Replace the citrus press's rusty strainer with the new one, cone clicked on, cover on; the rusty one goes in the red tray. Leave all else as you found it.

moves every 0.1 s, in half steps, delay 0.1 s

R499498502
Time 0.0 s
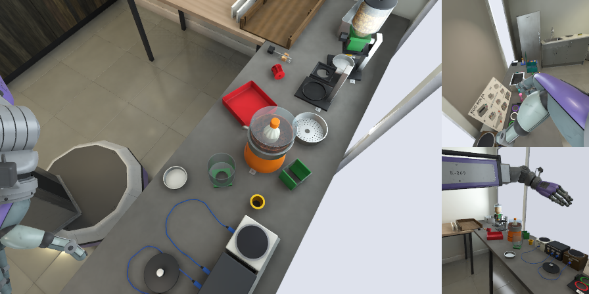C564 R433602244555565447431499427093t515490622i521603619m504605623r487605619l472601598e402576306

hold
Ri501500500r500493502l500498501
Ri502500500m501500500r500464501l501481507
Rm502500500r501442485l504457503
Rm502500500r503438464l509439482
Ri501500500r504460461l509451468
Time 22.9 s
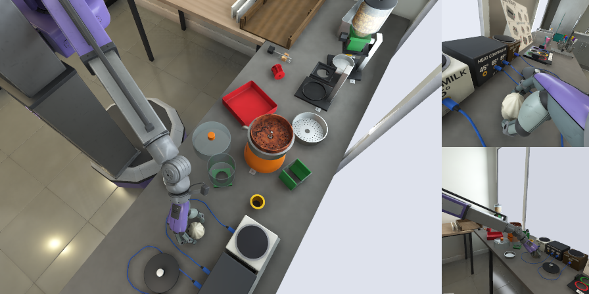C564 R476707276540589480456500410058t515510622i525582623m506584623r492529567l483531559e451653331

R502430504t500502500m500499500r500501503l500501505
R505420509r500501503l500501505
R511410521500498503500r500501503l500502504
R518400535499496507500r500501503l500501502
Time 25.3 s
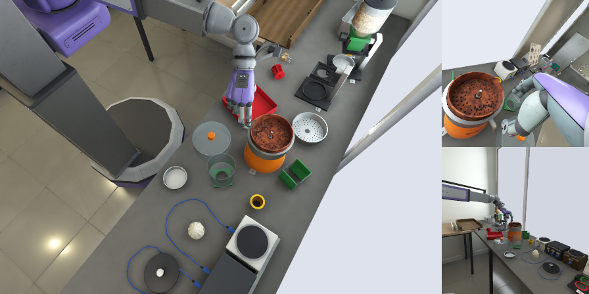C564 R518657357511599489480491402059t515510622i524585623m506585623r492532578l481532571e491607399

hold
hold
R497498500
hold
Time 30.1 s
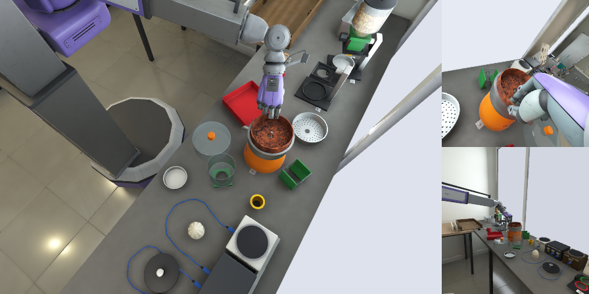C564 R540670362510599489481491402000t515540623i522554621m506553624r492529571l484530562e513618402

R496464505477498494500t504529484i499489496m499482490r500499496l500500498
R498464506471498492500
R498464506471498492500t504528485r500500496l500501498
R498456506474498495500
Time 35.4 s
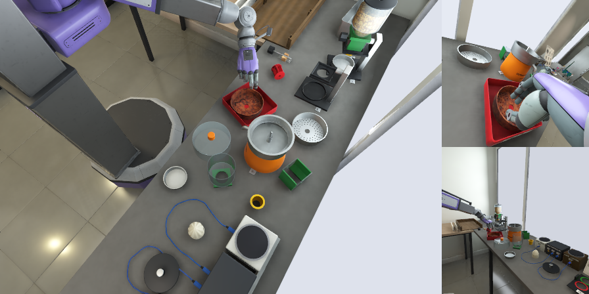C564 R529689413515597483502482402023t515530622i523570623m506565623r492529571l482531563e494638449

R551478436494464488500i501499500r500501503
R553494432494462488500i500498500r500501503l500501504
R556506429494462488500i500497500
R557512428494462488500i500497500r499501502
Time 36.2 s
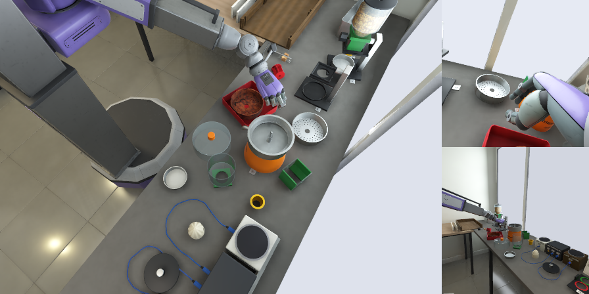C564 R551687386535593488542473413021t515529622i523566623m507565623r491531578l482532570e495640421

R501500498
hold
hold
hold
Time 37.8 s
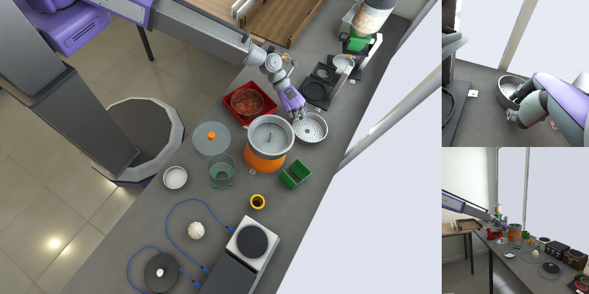C564 R574705386536593488543472414016t515532622i523563623m507563623r491531578l481532570e518656418

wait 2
R498500499t500505500i500496499m500496500
Rt500506500i500494499m500494500
Rt500506500i500496499
R500498500t500505500i500499500m500494500
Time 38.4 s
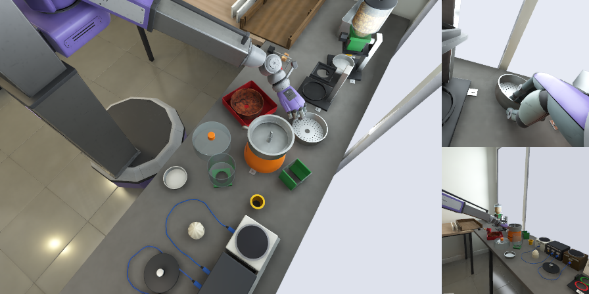C564 R574705386536593488543472414010t515535622i523560622m507560623r491531578l481532570e518657418

Rt500505500i500498500m500494500
Rt500505500i500496499m500494500
Rt500500499m500499499
Rt500506498i500499500m499496498
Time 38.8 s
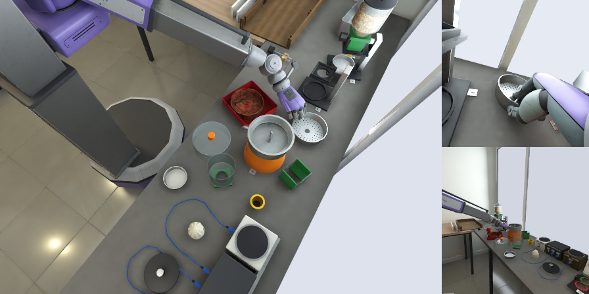C564 R574705385536593488543472414002t515539623i524557622m507554624r491531578l481532570e518657418

Rt501515494i499495499m499492496r500499497l501500498
Rt503523489i498492497m499488494r501499496l502499496
Rt503524488i498490496m499487493
Ri498489496r500499496l502500496
Rt502522489m496487493r500499496l502500496
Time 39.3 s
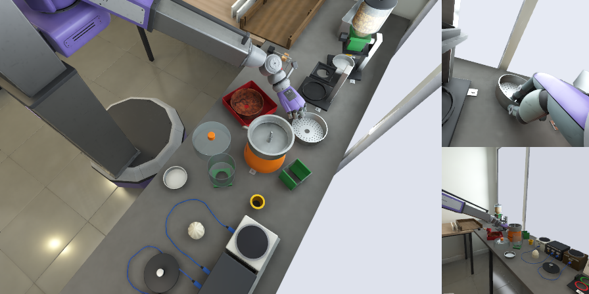C564 R574705385536593488543473414000t516541622i524557621m509553623r492530575l482531567e518657418

R499494502r500499496
R499482502r500499496l501499496
R499466502r500499496l500499496
R497448500500502500500
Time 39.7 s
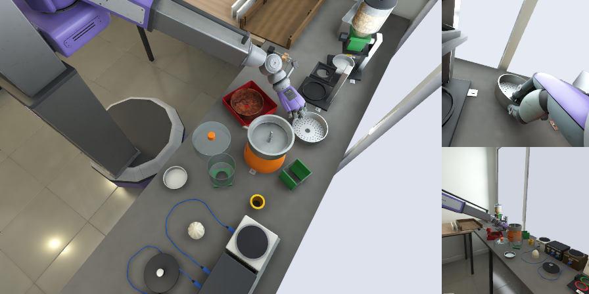C564 R574704386536593488543473414000t516541622i524556621m509553623r492529571l484531562e518656418

R493436499500504500500r500499496l500500497
R490420497500508500500t503522489r500499496
R485408493500510500500
R482398491500512500500
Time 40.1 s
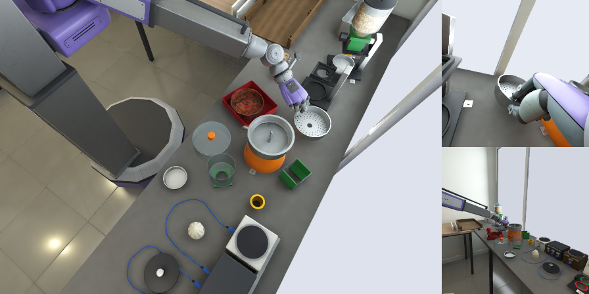C564 R573692385535593487540473413000t516541622i524556621m509553623r492528567l483530558e517645418

R480396490498514499500i498490497m496486493r500501498l501501499
R479396488498516499500
R477396487500518500500
R469400481499518502500t504523489r500501498
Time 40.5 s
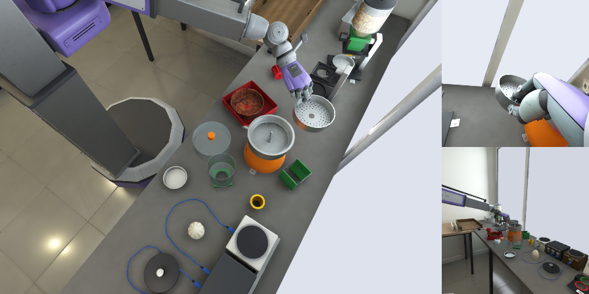C564 R569671383534593484532473409000t515541622i524556621m507553623r492528565l484531557e515627419

R457408474499518502500
R442428464498516499500
R428448456498516499500
R419476451500516500500
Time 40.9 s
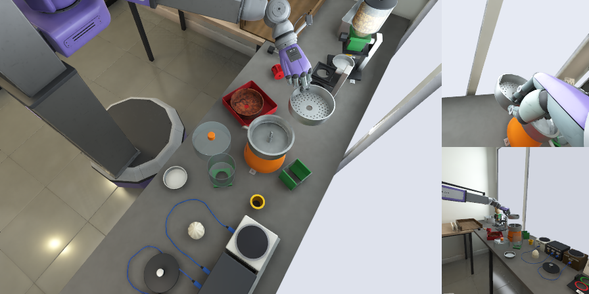C564 R560653377532593480520473406000t515541622i524555621m507553623r493529564l484531556e511611417

R416500449500516500500
R420518453499514502500
R431526458499510502500
R454532471499506502500
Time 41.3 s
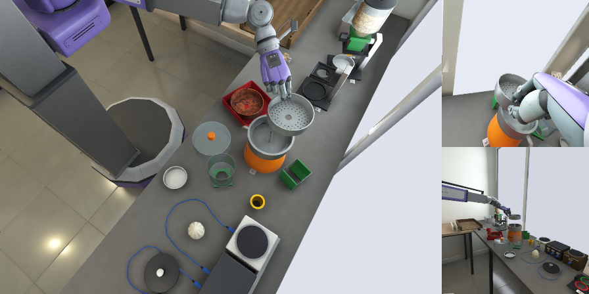C564 R544652367529593477510473404000t515541622i524555621m507553623r493529564l484531556e498610411

R474534485498504499500
R491524495
R497508500500502500500
hold
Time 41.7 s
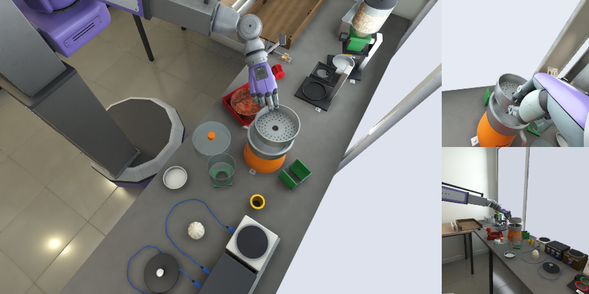C564 R537658363529593476507473404000t515541622i524555621m507553623r493529564l484531556e493616408

hold
hold
R491504498512500501500
R487512494523500500500
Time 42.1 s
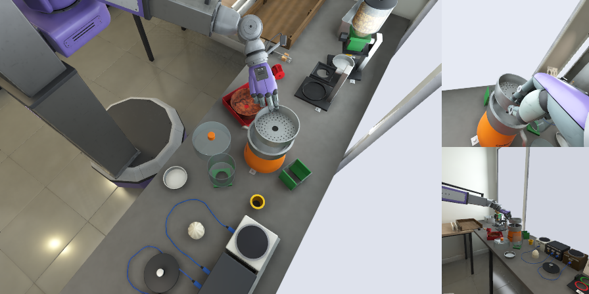C564 R537659363528593476507473404000t515541622i524555621m507553623r493529564l484531556e494616408

R488518496520500500500
R496520499
R499518502
R500516500
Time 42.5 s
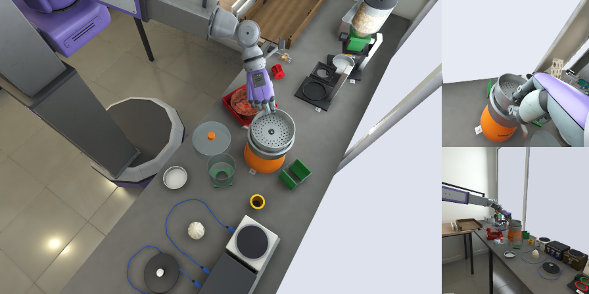C564 R535663362528595487507484401000t515541622i524555621m507553623r493529564l484531556e492615404

R498514499
R498516499t506523489r499500498l500500501
R499516502496500499500
R499518504491500498500
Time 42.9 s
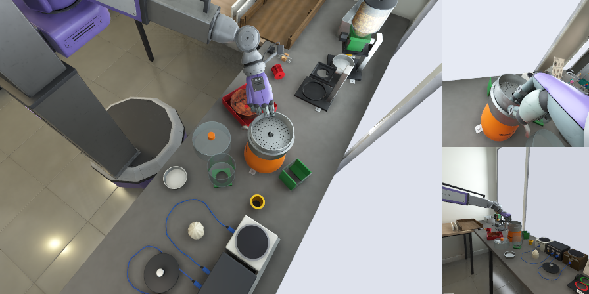C564 R535667362528595486507484402000t515540622i524555621m507553623r492529564l483531556e493618403

R498516506490500500500
R499514504490500500500
hold
hold
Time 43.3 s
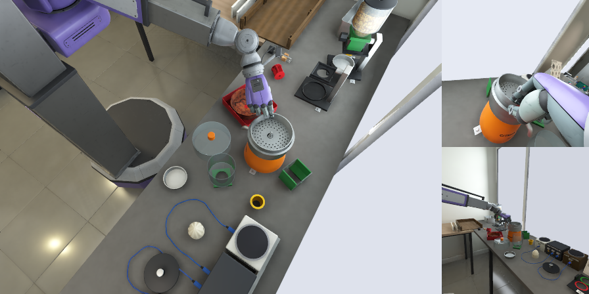C564 R535669362528594480507477403000t515541622i524555621m507553623r492529564l483531556e492623406

hold
Rt503512495i498495498m499493496r500500499
Rt501500500i500501500m500499500r501500500l501500500
Rt500499500m500501500r500500499l500500499
Rr499500500l499500500
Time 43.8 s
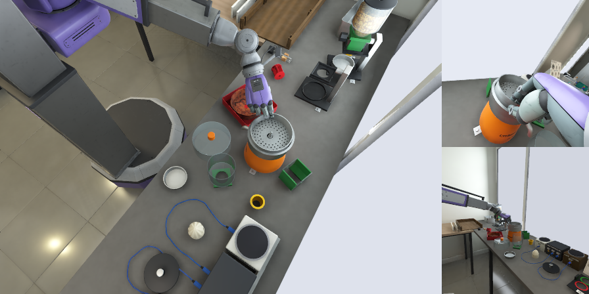C564 R535669362529594480507477403000t515541622i524557622m507555624r493529564l483531556e492623406

Rt500498500i500499500m500500499r499500500l500500501
R500500500i499500500m500500499l500500501
R499480502t500493501i500504501m500504499r500500501l501500501
R497456498t500489501i500508502m500509499r500500503l500501504
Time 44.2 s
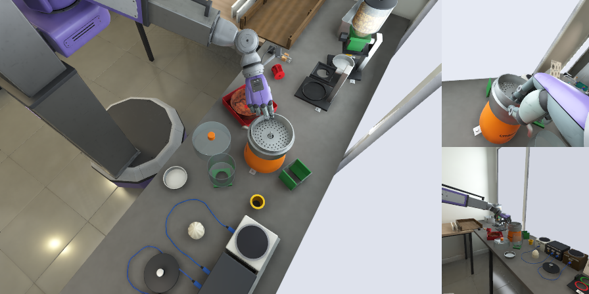C564 R535669362528594480507477403003t515539622i524558622m507556624r492529565l483531556e492623406

R487434484501502498500t500488500i500510501m499511499r500502509l500500507
R474424469502506497500t500489500i500510501m499511500l500500510
R459422452504508495500t500490500i500510500m500510500r500501506l500500506
R450428440504510495500t500490500i500510499m500510500r500500504l500501507
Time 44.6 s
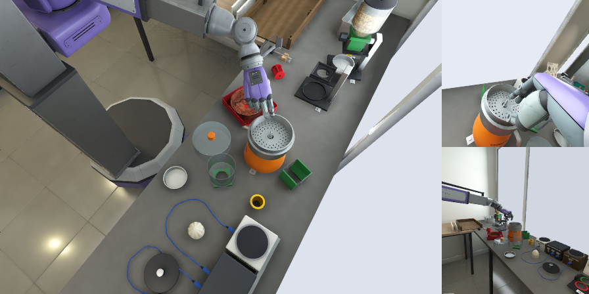C564 R532656358529594481504479402028t515526622i524569624m506569623r492530573l483531564e490613403

R442438429504512495500t500489500i500511499m500511500r500501503l500501505
R438446423502512494500t500489500i500511499m500511500r500501503
R433454420502512494500t500488500i500511500m500511500
R432462418505514494500t500493500
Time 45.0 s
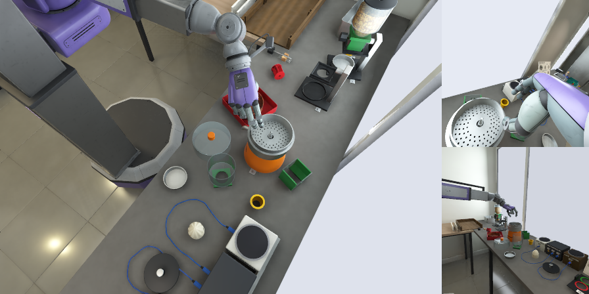C564 R520644343531593481496481402053t515513622i524582623m506582623r492531578l482532569e481602392

R432468416505514494500l500500501
R432476416505514494500
R432484416505516494500
R430492414503516492500
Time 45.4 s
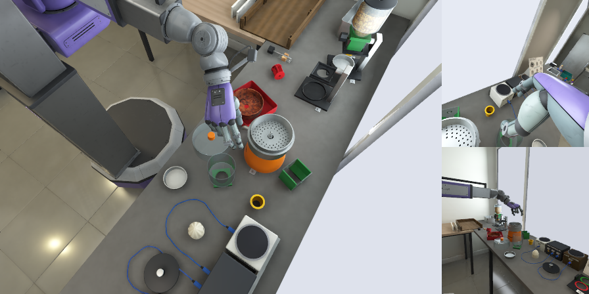C564 R506638326534592482485486402064t515508622i524588623m506587623r492531578l482532570e470596378

R432508416503514492500
R432526418505514494500
R438548426504516495500
R445566434504516495500
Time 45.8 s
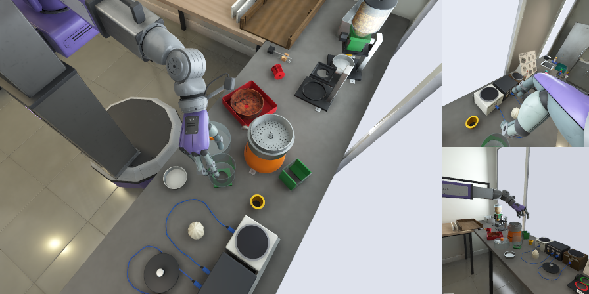C564 R493641308537591482475491404064t515508622i524588623m506587623r492531578l482532570e460597364

R455582447505514494500
R462592455505514494500
R468596462504512495500
R469598465504512495500
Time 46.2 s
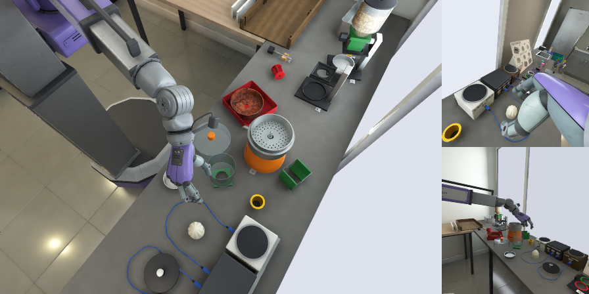C564 R484659297539590481465496406064t515508622i524588623m506587623r492531578l482532570e454610353

R470598467504512495500
R472594468502512494500
R477584471502508497500
R479570478501506498500
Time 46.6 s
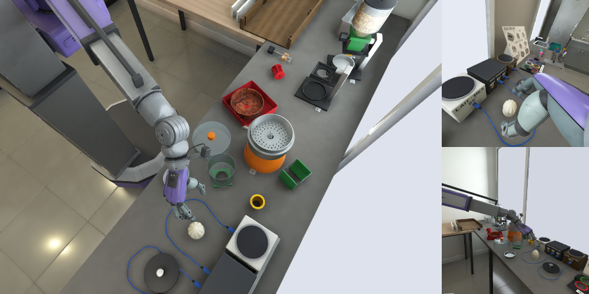C564 R478679290541589480458499409064t515508622i524588623m506587623r492531578l482532570e451627346

R487540487
R494514498
hold
hold
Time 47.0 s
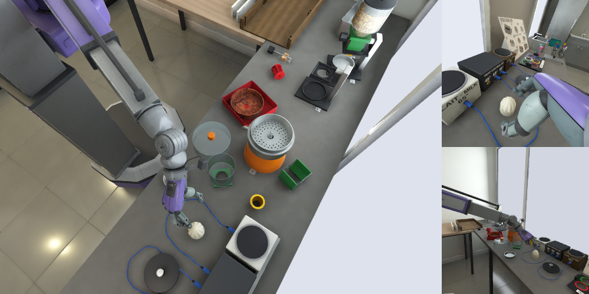C564 R476687287541589480456500410064t515508622i524588623m506587623r492531578l482532570e450635342

hold
hold
hold
R503496502
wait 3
R500510477
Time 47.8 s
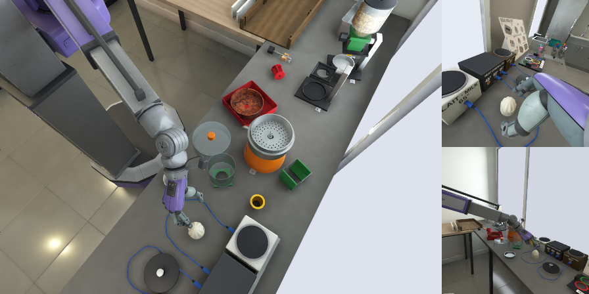C564 R476686287541589480456500410064t515508622i524588623m506587623r492531578l482532570e450635342

R499524453
R498542448
R498552458
R497554478
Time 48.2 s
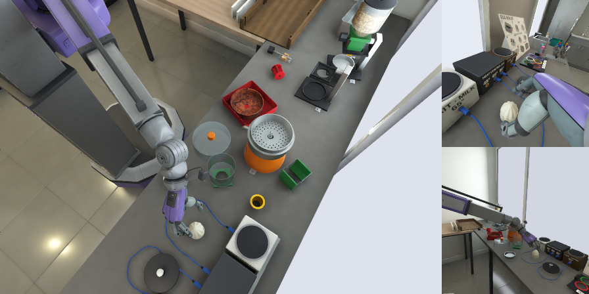C564 R476691280541589480456500410064t515508622i524588623m506587623r492531578l482532570e450640335

R498546493
R499534502
R500528503
R500524503
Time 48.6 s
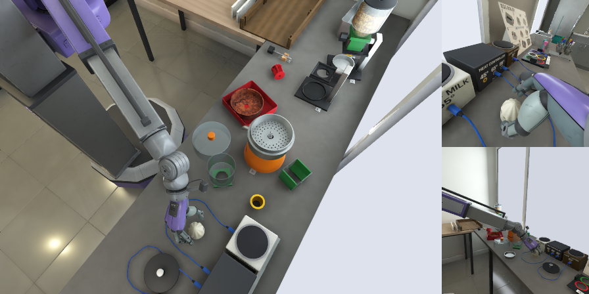C564 R476701277541589480456500410064t515508622i524588623m506587623r492531578l482532570e451649332

R500522503
R499512502
R499504502
hold
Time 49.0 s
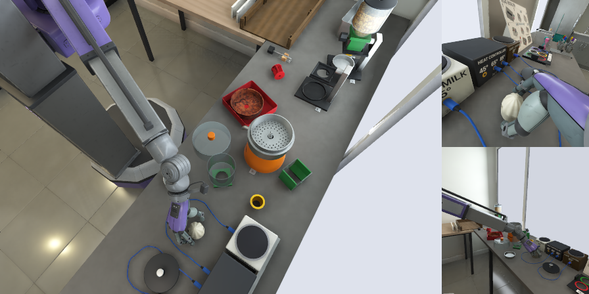C564 R476706277541589480456500410064t515508622i524588623m506587623r492531578l482532570e451653332

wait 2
R500498503t500504500m500497500
R500500503t500506500i500498500m500495500
Rm500495500
Rt500503500i500497500m500495500
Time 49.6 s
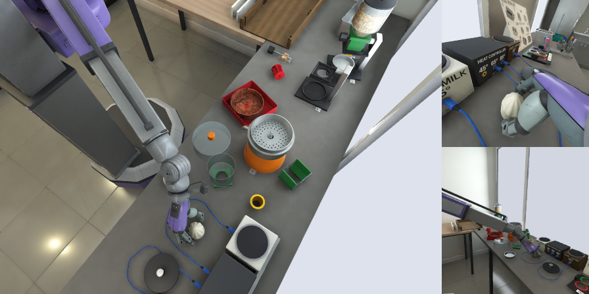C564 R476706277541589480456500410058t515512622i524587623m506584623r492531578l482532570e451653332

Ri500497500m500495500
Ri500496500m500495500
Rt500501500m500495500
Rt500502500i500497500m500495500
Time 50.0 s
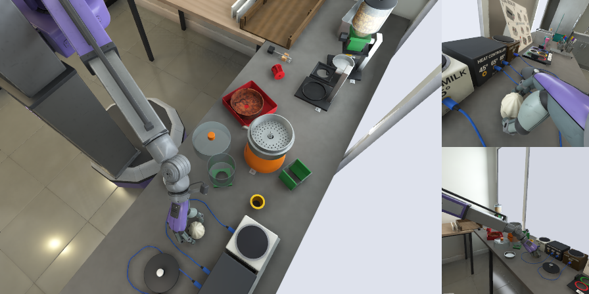C564 R476706277541589480456500410052t515514622i524583623m506578623r492531578l482532570e451653332

Rt500503500i500497500m500499500
Rt500499500i500497500
Ri500497500
R499494502i500496500
R499482502i500496500
R500468503i500494500
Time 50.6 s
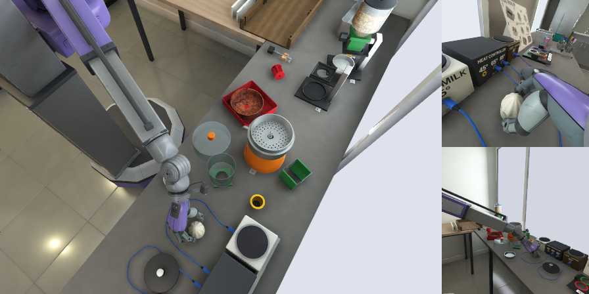C564 R476706277541589480456500410050t515513623i524578623m506577623r492531578l482532570e451653332

R503452505i500493500
R509438512i500493500
R517422521500498500500i500493500
R525412530i500493500
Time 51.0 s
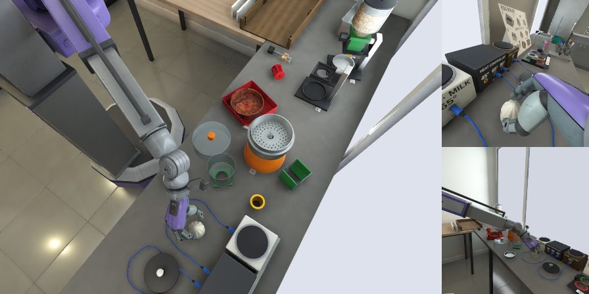C564 R476697277541589480456500410046t515513623i524570623m506577623r492531578l482532570e451645333

R533402539500496500500i500493500
R536400541i500493499
R540402547500496500500i500494499
R543408552500496500500i500495499
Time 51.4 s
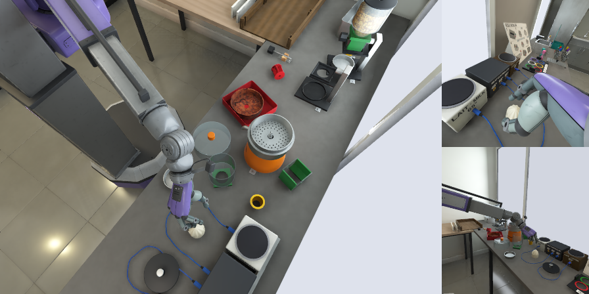C564 R482679284541589481458500409041t515513623i524562623m506577623r492531578l482532570e455629339

R551418561500496497500i500495499
R558430569500496497500i500495499
R565444576500494500500i500495499
R568458579500494500500t501517497i498494498m500492498r500500498l500500499
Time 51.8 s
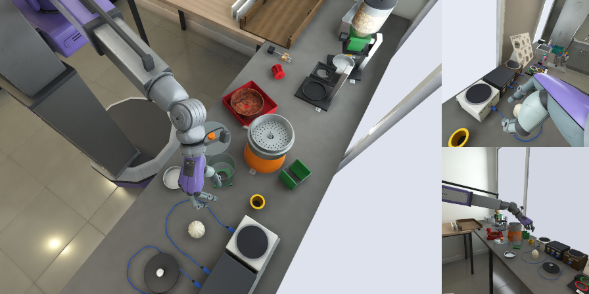C564 R493662296542589482460500408038t515513623i524555621m506577623r492531578l482532570e462614349

R571472584500494500500t500504500i500498500m500498500r499500500l500501501
R574486587t500505500m500496500
R576492588500496500500t499502501m500497501
R574496587501496498500t500506500m500496500
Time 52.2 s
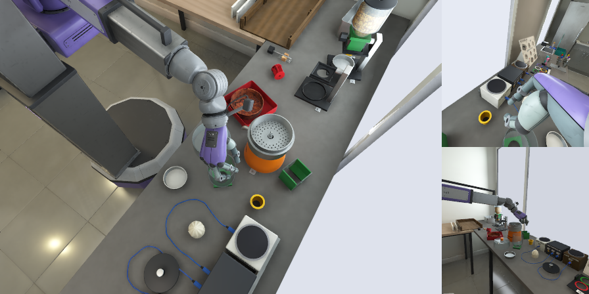C564 R507656312542589483463500407027t515520622i524552620m506573623r491531578l482532570e473609363

R573496588501494498500t500507500m500495500
R573498588t500507500m500495500
R571502584500496500500t500506500m500495500
R571506581500496500500t500506500m500495500
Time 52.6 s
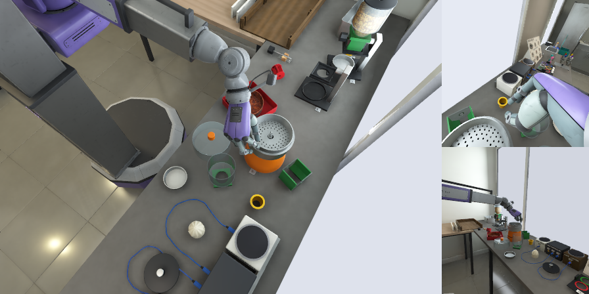C564 R522655330543589484466500406018t515527622i524552620m506567623r491531579l482532570e486609377

R560514570t500506500m500495500
R545522556t500506500m500495500
R527528534t500506500m500495500
R510528513t500506500m500495500
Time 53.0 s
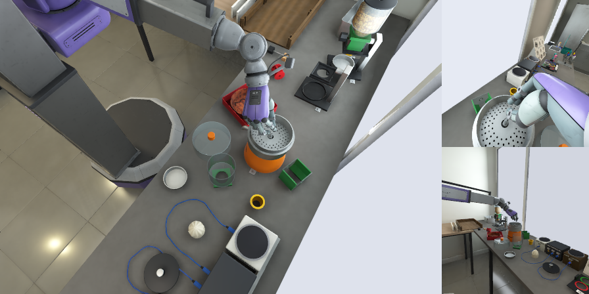C564 R535659344543589485467500406007t515534622i524552620m506561623r491531579l482532570e497612389

R500518503t500506500m500495500
R497506500500498500500t499505500m500495500
Rt499505500m500495500
Rt501509496i498496498m500496498r500500499l501500500
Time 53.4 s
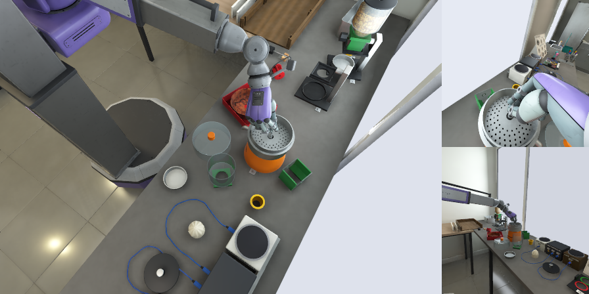C564 R537663346543589485468500405000t515541622i524552620m506555623r491531579l482532570e498615390

Rt503522489i497490496m499490495r501499496l501499497
Rt504525486i496488495m499488493l502499496
Rt502515493i498493498m499493497r500499496
Rt501505498i499497499m499498499r500499496l502500496
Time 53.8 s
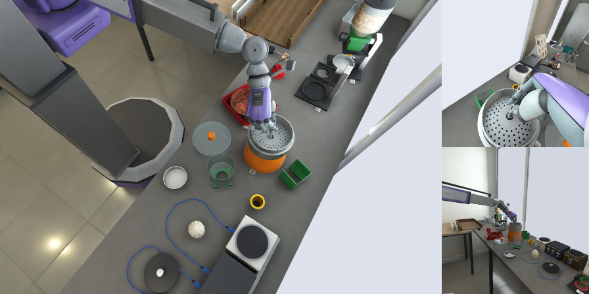C564 R536663346543589485468500405000t515546621i523551620m507552622r492531576l482532568e498615390

Rt500501499i501499499m498501500r500499496l501499496
Rr500499496l501499496
Rr500499496l500500497
Rl500500499
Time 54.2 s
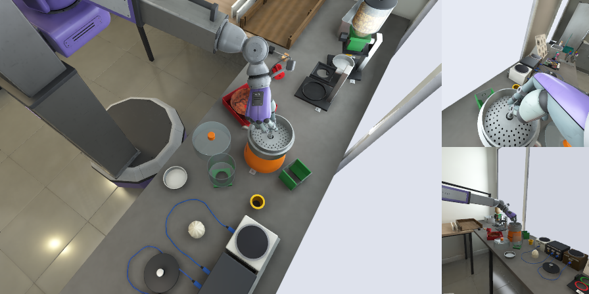C564 R536663346543589485468500405000t515544621i524551620m506553622r492529571l483531562e498615390

Rl500501501
R492486494t500499500i501503501m500503501r500500499l500500502
R480466484t500485502i503515503m501516502r500501502l500501505
R460452466500502500500t500469502i502529504m500529502r499502505l500501506
R440454447500504500500t500466501i500530502m500530500r499502505l500501505
